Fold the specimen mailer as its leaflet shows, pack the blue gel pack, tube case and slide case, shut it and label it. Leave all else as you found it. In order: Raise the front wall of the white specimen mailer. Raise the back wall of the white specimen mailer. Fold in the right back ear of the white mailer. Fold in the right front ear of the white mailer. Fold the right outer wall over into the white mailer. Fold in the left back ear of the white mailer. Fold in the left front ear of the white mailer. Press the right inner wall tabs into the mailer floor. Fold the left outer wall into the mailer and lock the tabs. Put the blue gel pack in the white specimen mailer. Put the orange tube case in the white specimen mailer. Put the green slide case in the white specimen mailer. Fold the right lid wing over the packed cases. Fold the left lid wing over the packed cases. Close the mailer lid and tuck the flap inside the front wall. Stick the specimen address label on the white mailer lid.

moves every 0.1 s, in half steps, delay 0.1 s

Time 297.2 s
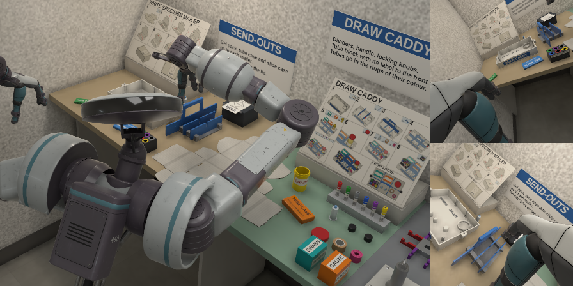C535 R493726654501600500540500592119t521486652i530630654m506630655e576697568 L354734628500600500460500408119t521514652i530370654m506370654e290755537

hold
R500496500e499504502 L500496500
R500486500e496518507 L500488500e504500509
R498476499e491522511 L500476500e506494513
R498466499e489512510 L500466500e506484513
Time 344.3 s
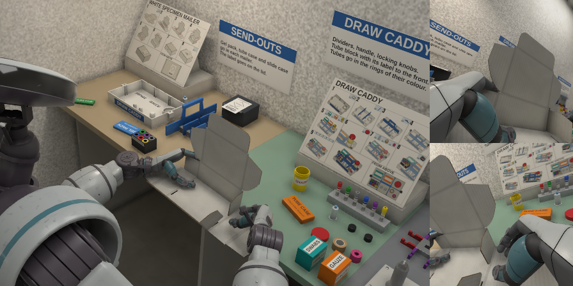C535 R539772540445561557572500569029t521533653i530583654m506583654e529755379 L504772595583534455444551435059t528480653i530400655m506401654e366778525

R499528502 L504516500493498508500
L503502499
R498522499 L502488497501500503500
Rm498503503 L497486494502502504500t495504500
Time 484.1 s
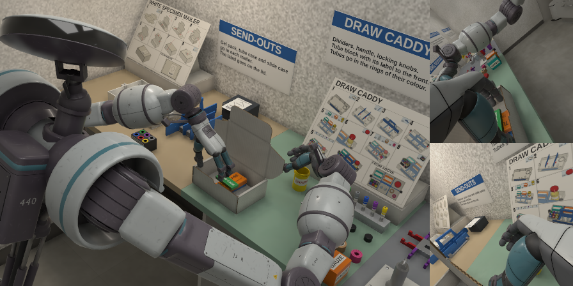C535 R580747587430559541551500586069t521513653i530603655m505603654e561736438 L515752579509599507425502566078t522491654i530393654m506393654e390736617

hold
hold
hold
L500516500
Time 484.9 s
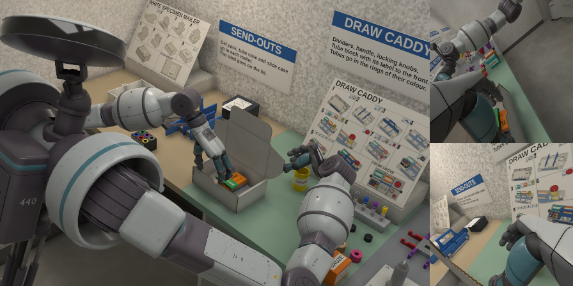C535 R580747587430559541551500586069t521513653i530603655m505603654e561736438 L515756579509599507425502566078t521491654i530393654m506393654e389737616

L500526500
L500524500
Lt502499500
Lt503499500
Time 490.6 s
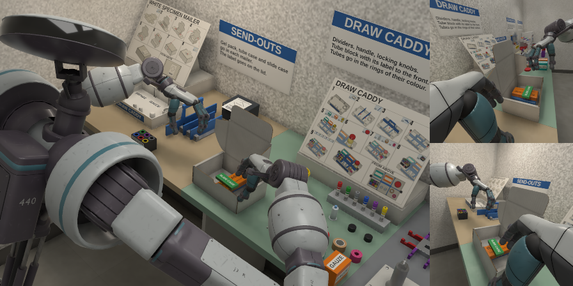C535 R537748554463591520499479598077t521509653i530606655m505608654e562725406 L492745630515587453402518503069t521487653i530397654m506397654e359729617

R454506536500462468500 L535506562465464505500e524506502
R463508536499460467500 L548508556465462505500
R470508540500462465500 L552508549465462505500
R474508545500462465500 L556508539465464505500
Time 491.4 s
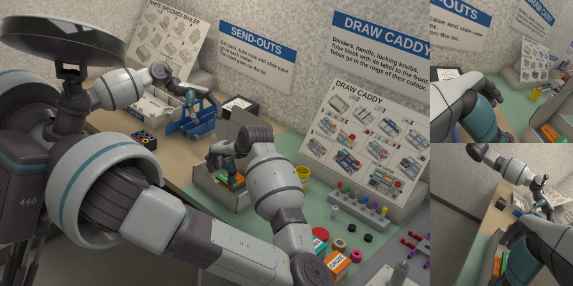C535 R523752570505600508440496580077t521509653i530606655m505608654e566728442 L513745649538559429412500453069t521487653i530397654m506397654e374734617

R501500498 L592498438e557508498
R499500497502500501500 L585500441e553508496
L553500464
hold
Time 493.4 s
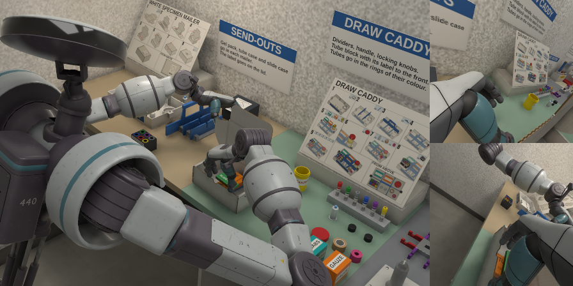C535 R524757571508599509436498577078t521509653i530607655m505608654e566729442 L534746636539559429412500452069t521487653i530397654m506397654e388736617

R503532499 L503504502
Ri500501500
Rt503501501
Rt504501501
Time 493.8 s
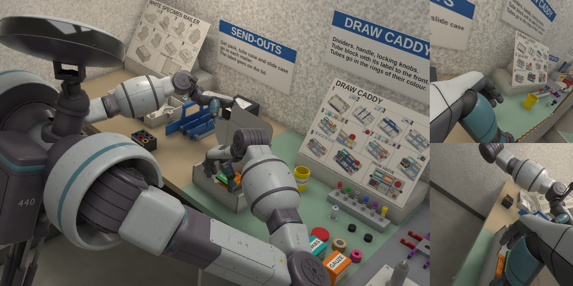C535 R523758570509599509436499577078t519508653i529607654m505608654e565729443 L534746636539559429412500452069t521487653i530397654m506397654e388736616

L499500502500498500500
Rt505500501i501501501 L480502491500494500500
L462504478500488500500
Rt505500501 L456504465500482500500
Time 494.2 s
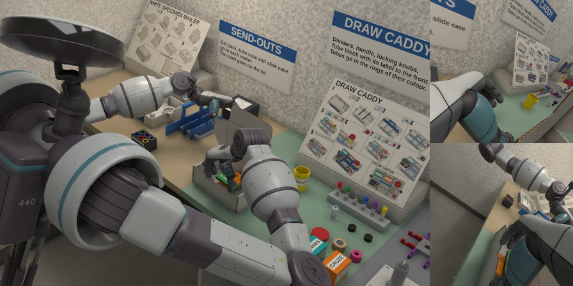C535 R523758570509599508436499577078t519509653i530607654m505608654e566729443 L532746635540559430413500450069t521487653i530397654m506397654e385737616

L461504456500478500500
Rt505501501 L476504446498476499500t501502500
Rt505501501 L494504439498474499500t502504500
L516504440498472499500t503505500
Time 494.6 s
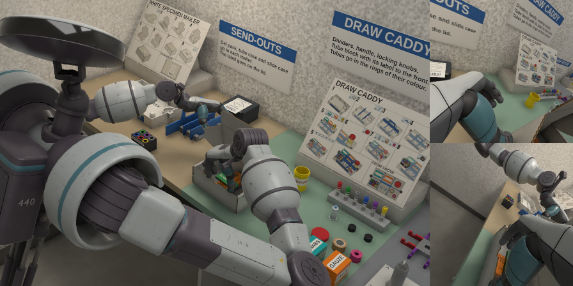C535 R523758570509599509436499577078t521508653i530606655m505608654e566730442 L524746626551559438422500437066t519484653i530397654m506397654e368738614

Rt505502501i500503500 L535504448498472499500t503506500
L551506465497472501500t503505500
Rt502502500i500500499m500499500 L559504481499472502500
Rt501505500i500497500m500498500 L562502504500474500500
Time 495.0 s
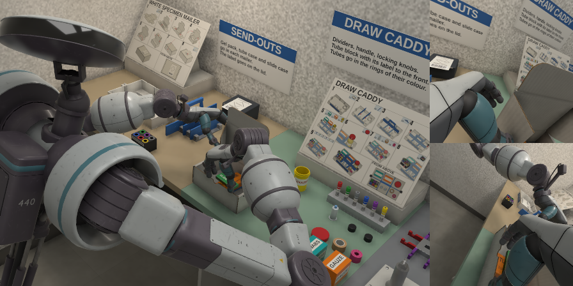C535 R523758570509599509436499577078t521509654i530607655m505608654e566729443 L529747616563559449437500423072t521489653i530397654m506397654e368744609

Rt501509500i500494500m500497500 L558504520500478500500t502499500
Rt502508500i500495501 L545506526500486500500
Rt502506500i500496500m500499500 L531504523t501497501
Rt502504500i500497500m500501500
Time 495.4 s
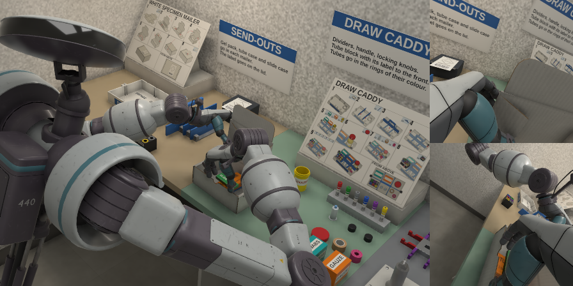C535 R523758570509599508436499577076t519509653i529607654m505605654e566729443 L540747618570558458449500414073t522491653i530397654m506397654e380752604

Rt502503500 L508504507t501496501
Rt502503501i501498501 Lt501495500
Rt502503501 L502504501t500495500
Rt502502501i501499500m500501500 L479504488500506500500t500494500e470486508
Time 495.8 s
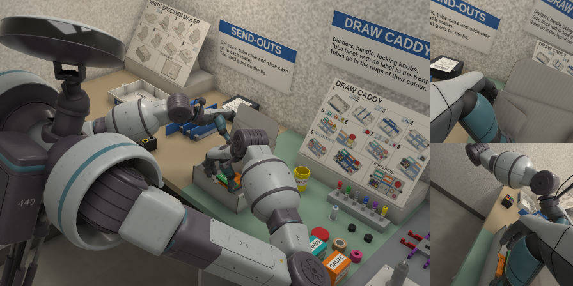C535 R523758570509599509436499577077t519508653i529607654m505606654e565730442 L541747620570558459449500414073t522490654i530397654m506397654e381752604

L454504475500516500500
L438504487499524502500t500496500
R503532502i500499500 L438504508499532502500
L452502539499534502500
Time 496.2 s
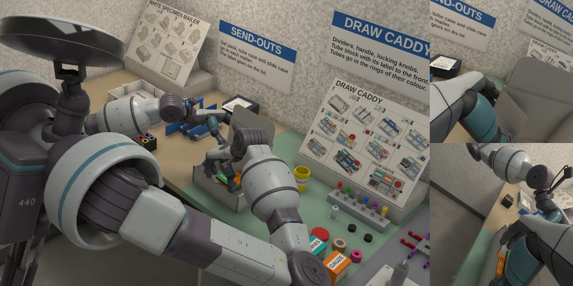C535 R523758570509599508437499577078t519509653i529607654m505607654e565729443 L532747615565559452441500419068t522486654i530397654m506397654e371747608

L467502557500532500500t499501500
L485500542498520499500t499503500
Rt503501500 L496502519
L502504504499502502500
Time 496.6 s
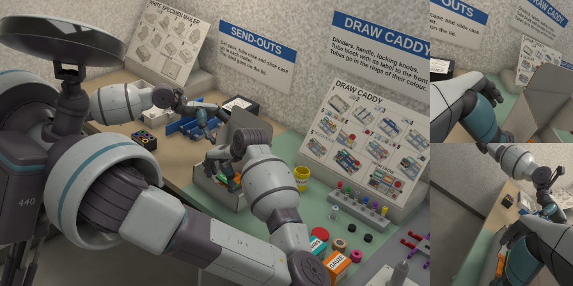C535 R523758570509599508436500577078t519508653i529606654m505607654e565729443 L524746623554559440426501433068t522485654i530397654m506397654e364735615

hold
hold
hold
hold
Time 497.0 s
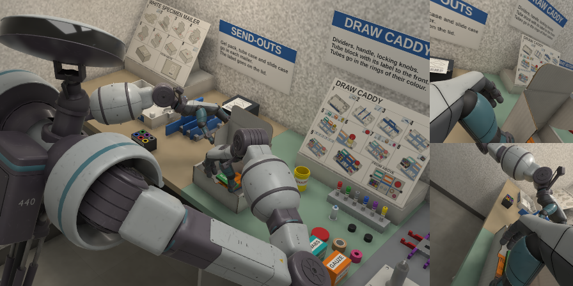C535 R523758570509599509436499577078t519508653i529607654m505607654e565729443 L523746623554559439425500434070t521487654i530397654m506397654e364735615

L502504504
L503506506
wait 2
R504528500 L501504505
R504510500 L489496519
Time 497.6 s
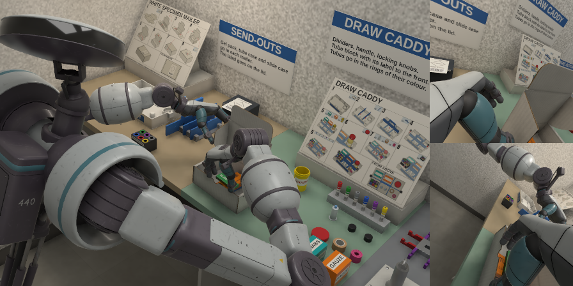C535 R523758570509599509436499577078t519508652i529607654m505607654e565729443 L523746623554559439425500434070t521487654i530397654m506397654e364735615

R507490500 L476486530503500499500
R514476492 L479464520522494499500
R522470478504500505500t501503500i500497500m500498500 L489444498539490500500
R537484461515496518500t500507500i500495500m500496500 L495434485549488499500
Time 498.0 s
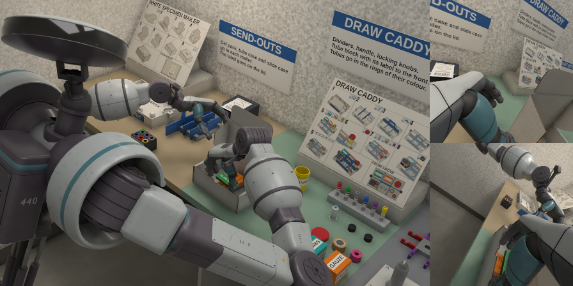C535 R525755570508599509436498577077t521509653i530606654m505607654e566728442 L520743628555562444426504433070t521487654i530397654m506397654e360732616

R552500451525492533500t500503500i500497500m500497500 L498436483549488499500
R564514447530492540500t500505500i500497500 L500440484549488499500
R568522452533492542500t500499500i500501500 L502442485549488499500
R566530455534492541500e459536423 L502448480549488499500
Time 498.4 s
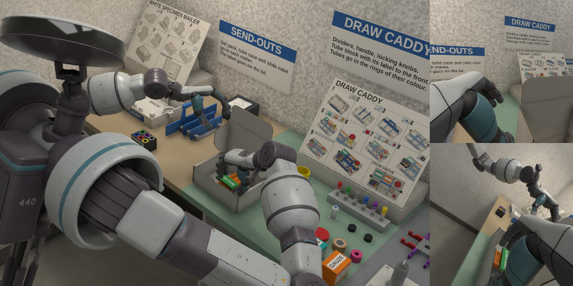C535 R533753561488596524435474572069t522514653i529602654m505604654e564729423 L519730626559576475433530433070t521487654i530397654m506397654e359729617

R564532458532492540500e458546450 L508450475549488499500
R563534467530492536500e457554479 L526452464551488500500
R559538479524494530500 L544456452551488500500
R538526490514496520500 L560464440548482498500
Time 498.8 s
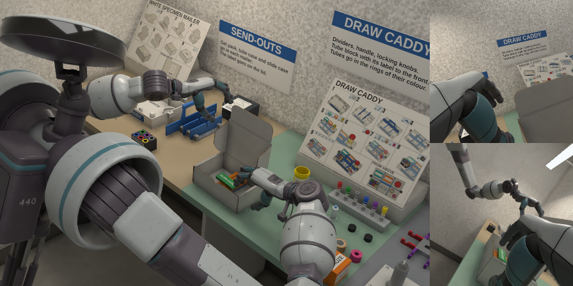C535 R546758553460581544443441558070t522513653i529603654m505604654e555738411 L521718622561579510439554443070t521487654i530397654m506397654e366734616

L568482435543476497500e627562465
L567498433538470494500e631568449
R497502501 L562514434534468490500e618572432
L550542441533478480500e564576426
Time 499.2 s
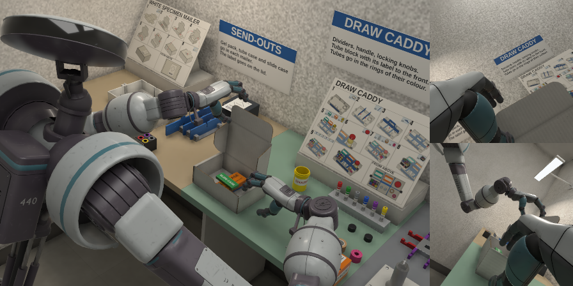C535 R550761552453574548448432552070t522513653i529603654m505604654e552743412 L534712611558568544449573454070t521487654i530397654m506397654e391746609

L539554453533490471500e512568433
L522546471523498481500e491544456
L509520489510502492500
hold
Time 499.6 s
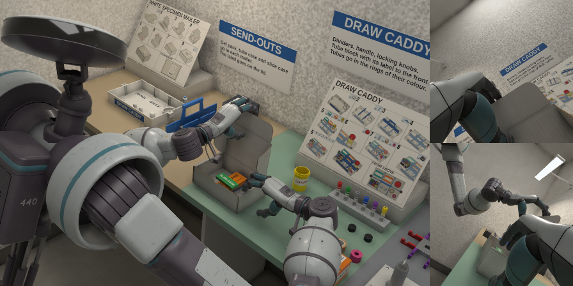C535 R550761552453574548448433553070t522513653i529603654m505603654e552743412 L542719602562548562466588466070t521487654i530397654m506397654e398759596

hold
hold
hold
L498502499
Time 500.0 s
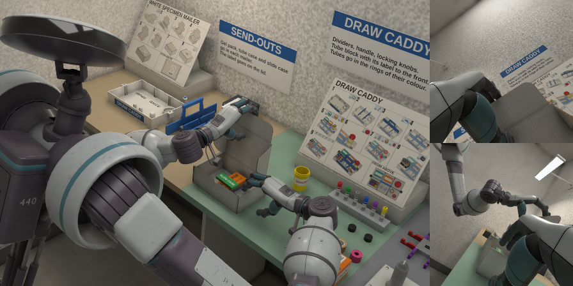C535 R550761552453574548448433553070t522513653i529603654m505603654e552743412 L543720602563547562467588467070t521487654i530397654m506397654e397759596

R499500502 L497500498
hold
hold
hold
R496516500 L502506501505500496500
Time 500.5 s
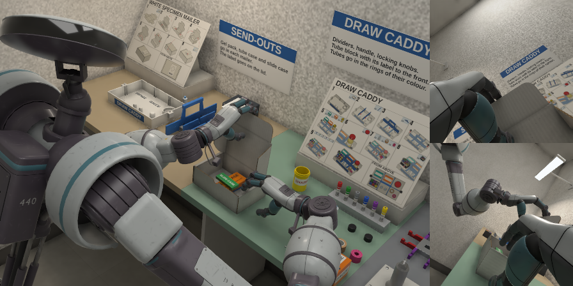C535 R550761553453574548448433553070t522513653i529603654m505603654e552743413 L542720602563547562467588467070t521487654i530397654m506397654e397759595

R494530499500502500500 L501510503511500490500
R493538500 L501514503513500486500
R496532502 L500514500515500486500
R498522503 L500516500522500478500e480514486
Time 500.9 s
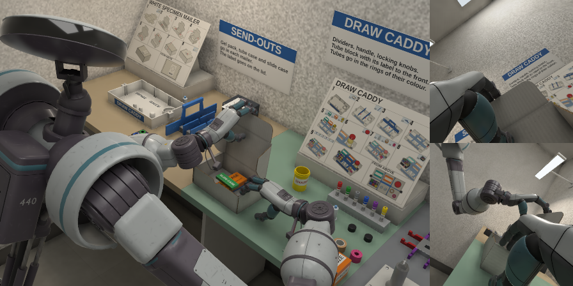C535 R549766553453574548449433553071t522513653i529604654m505604654e550745412 L543721602566539565472592472070t521487654i530397654m506397654e395761594

Ri500497500 L498518499528502472500e481514484
Ri500495501m501496501 L500520500527502474500e489512487
R496516502m501495500 L503520502523500476500e498508492
Ri501494501m501494500 L507524504523500476500
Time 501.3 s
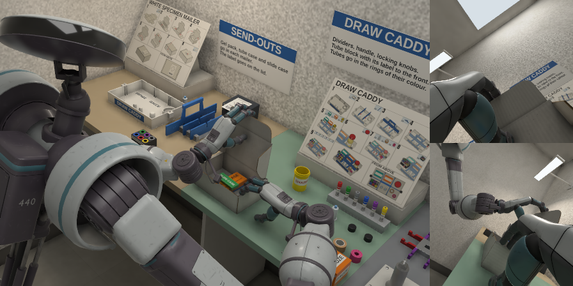C535 R549767552453573550449431552073t522513653i529607654m506607654e549746413 L542722602571516569489599489070t521486653i530394654m506397654e391764591

Ri501493500m500493500 L508524507522500478500i500504501
L504524505518500481500t501504500i500505501
Ri500492500m500493500 L500524500515500486500
Rm500492500 L493526492t501506500i500507500
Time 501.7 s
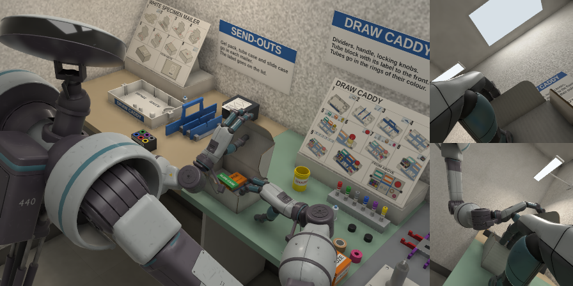C535 R549767553452572550449431552073t522513653i530606654m506606654e549746413 L542725602571495570504600503068t521484653i530393655m506397654e393765590

Ri500491500 L486528485500500500500t500506500
Ri500491501m501492501 L479530481494500506500t500501500i501509500
Rm501491501 L479530481491500511500i501509500
Ri500491500 L480530479486500515500t500498500
